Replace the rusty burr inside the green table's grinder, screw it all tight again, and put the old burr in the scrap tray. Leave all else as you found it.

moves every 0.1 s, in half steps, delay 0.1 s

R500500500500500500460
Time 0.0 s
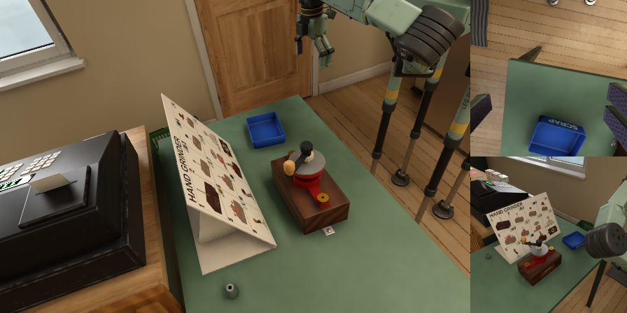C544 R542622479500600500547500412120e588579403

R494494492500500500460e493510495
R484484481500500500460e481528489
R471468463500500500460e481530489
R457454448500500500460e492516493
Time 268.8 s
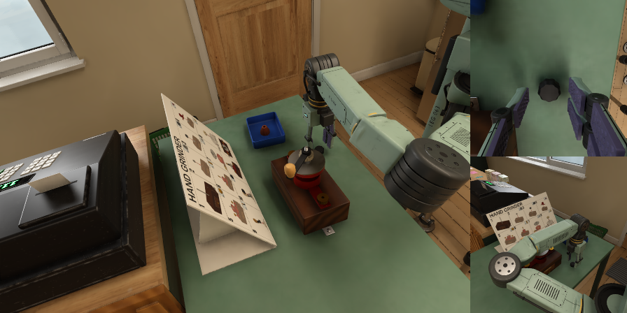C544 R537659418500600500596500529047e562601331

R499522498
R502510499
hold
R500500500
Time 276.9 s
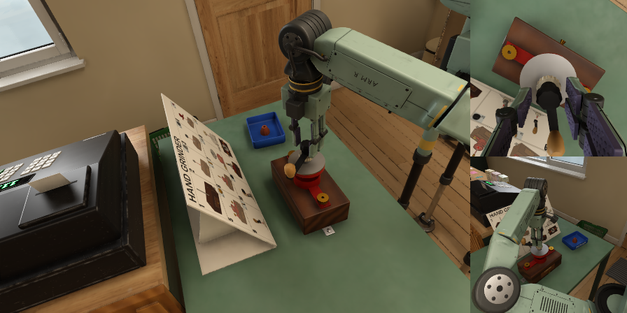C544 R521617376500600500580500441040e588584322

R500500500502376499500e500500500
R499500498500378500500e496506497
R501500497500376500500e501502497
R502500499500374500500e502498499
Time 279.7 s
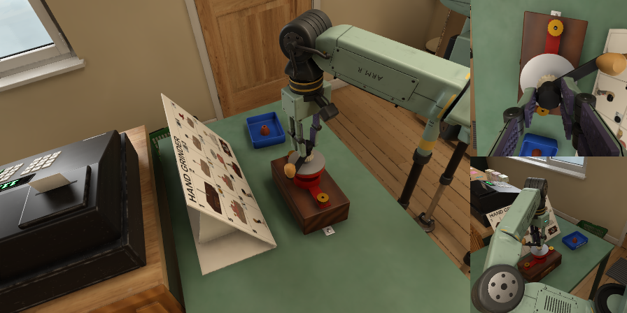C544 R522617376500600500410500457029e591580324

hold
R500500500500506500500
R502500499500536500500
R502500499500572500500e474540484
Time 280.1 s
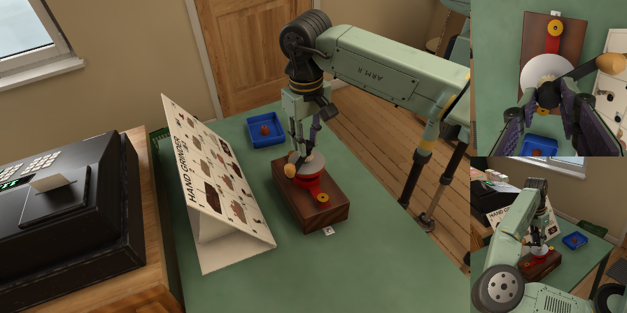C544 R522617376500600500409500458028e591580324

R502500499500600500500
R500500500500616500500
R500500500500620500500e469544491
R499500498500624500500e479530494
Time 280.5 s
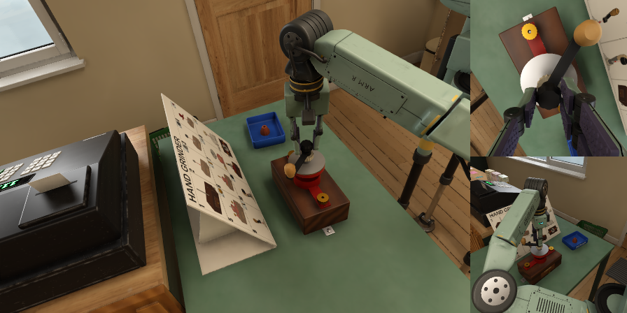C544 R522617376500600500402500521028e585589321

R499500498500622500500e495508498
R499500498500624500500e500500500
R500500500500624500500e498502501
R500500500500624500500e498502501
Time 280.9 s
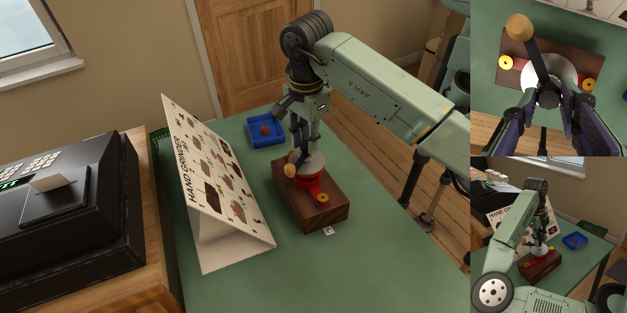C544 R522618376500600500456500590028e583593320

R500500500500626500500e503494501
R498500501500626500500e504492503
R498500501500622500500e498502501
R498500501500626500500e496504500
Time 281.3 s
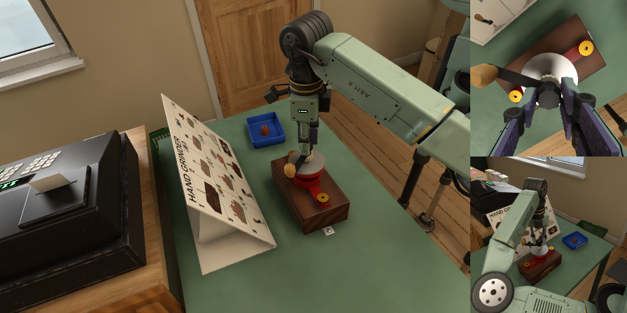C544 R522618376500600500541500591028e583592320

R498500501498624501500e500498500
R498500501498624501500e498500501
R498500501500622500500e496506500
R499500503500626500500e500500500
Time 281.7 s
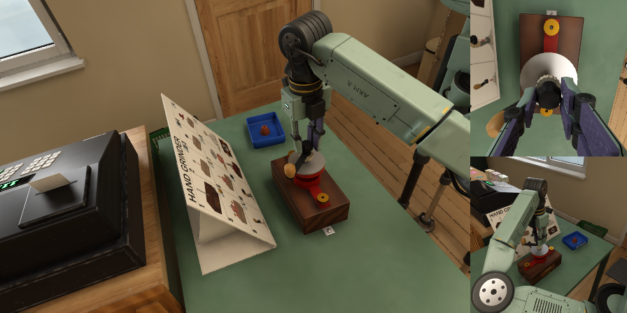C544 R521618376500600500597500525028e582593320

R501500502501624502500e507490501
R501500502501624502500e504496500
R501500502500622500500e497504499
R501500502500624500500e500500500
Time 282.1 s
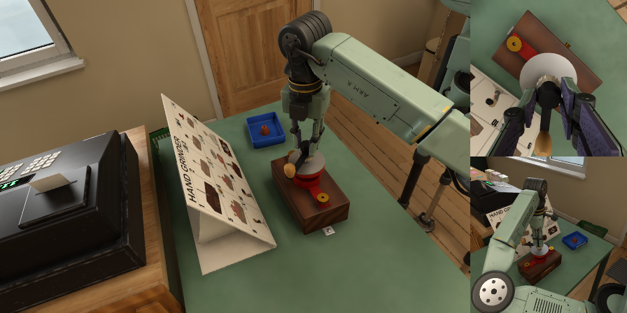C544 R521618376500600500580500440028e582592320

R501500502500626500500e502500499
R501500502500622500500e497506499
R501500502500612500500e487520497
R501500502500590500500e496508497
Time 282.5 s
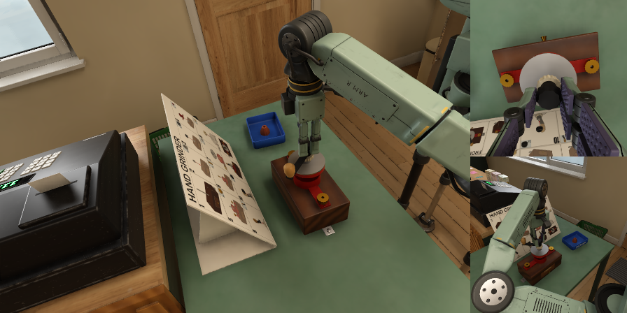C544 R521618376500600500503500400028e582593320

R501500502500554500500e506494499
R501500502500520500500
hold
hold
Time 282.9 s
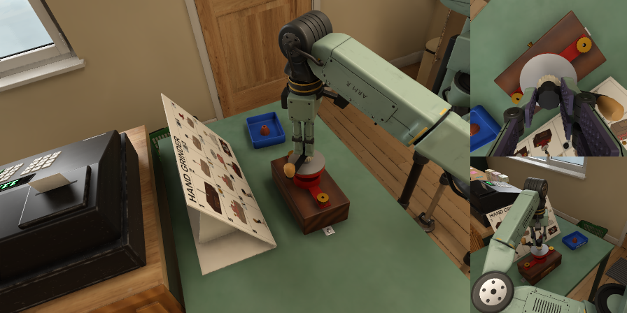C544 R521618376500600500461500408028e582593320

R500500500500500500514
R500500500500500500512
hold
hold
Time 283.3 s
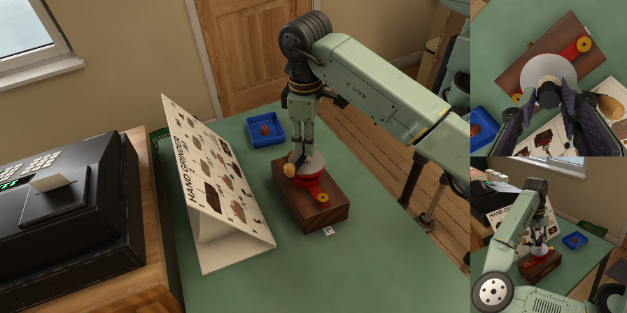C544 R521618377500600500460500408033e582593320

R502500499500494500500
R500500500500464500500
R500500500500428500500
R500498500500400500500e536452509
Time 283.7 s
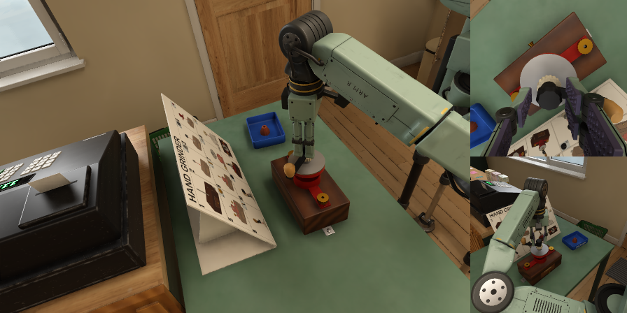C544 R522618376500600500470500405040e582592320

R500498500500384500500
R500498500501378502500e522468509
R500500500501378502500e504496500
R499502498500376500500e496508495
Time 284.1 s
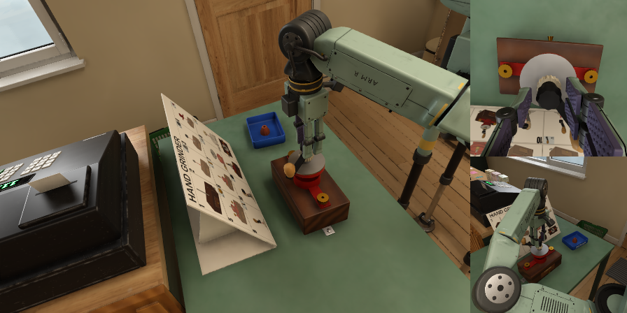C544 R522617377500600500546500411040e589583323

R499500498500376500500e500500500
R498500501500376500500e503498501
R500500500500378500500e502502499
R500500500500376500500e499504498
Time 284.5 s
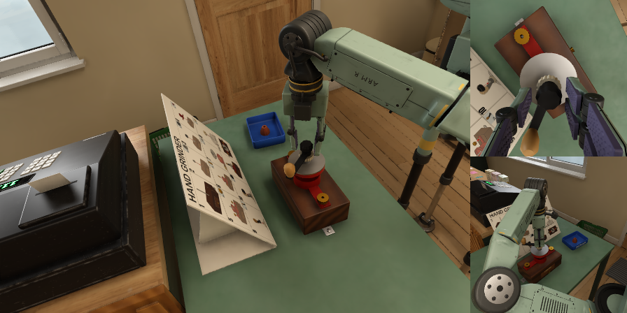C544 R521618376500600500598500481040e589584323

R500500500501378502500e498506496
R500500500501378502500e504498498
R500500500500378500500e504496500
R502500499500374500500e500502500
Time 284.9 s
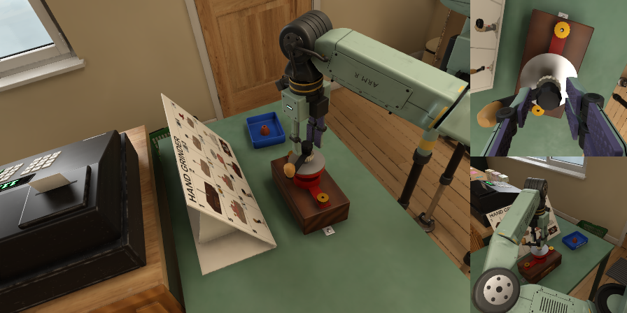C544 R521618376500600500577500564040e589584322

R502500499502378499500e499504498
R499500498502378499500e499502498
R500500500500376500500e503496501
R500500500500374500500e501498502
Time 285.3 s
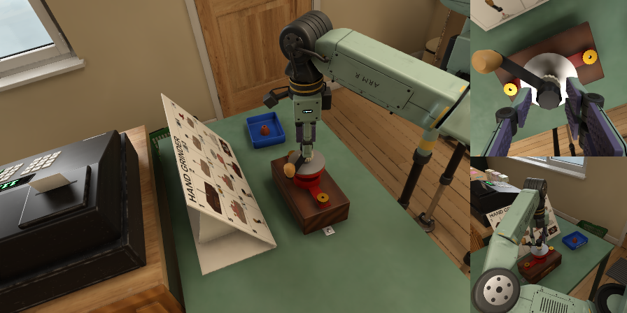C544 R521618376500600500498500600040e589584322

R500500500500378500500e503498501
R500500500500376500500e500500500
R503500501500374500500e497502499
R501500502500374500500e500500500
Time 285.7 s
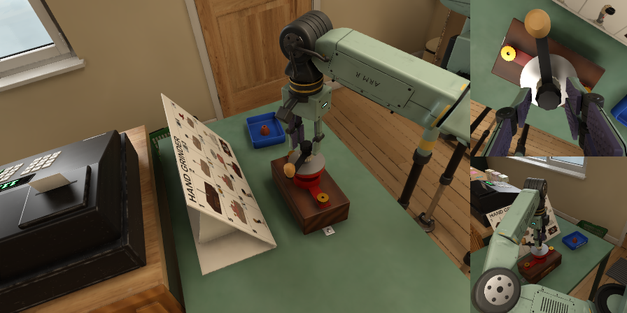C544 R521618376500600500421500561040e589584322

R500500500500380500500e497502499
R500500500500390500500e506490504
R500500500502406499500
R500500500500444500500
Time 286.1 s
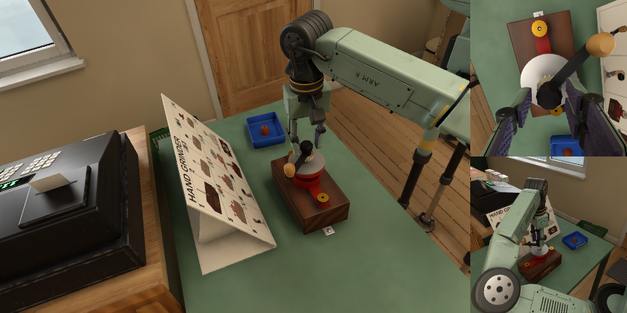C544 R522618376500600500402500480040e589583323

R500498500500480500500
hold
R500500500
R500500500500500500460
